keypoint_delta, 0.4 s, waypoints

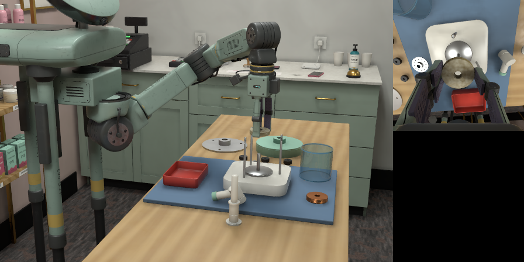R 171 388 1369, 0 100 1, -38 1 -93, 51. Base. Camera 564, 0 28 96, 100 0 0

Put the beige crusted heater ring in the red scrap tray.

R462470505495500490503500510 B500500500
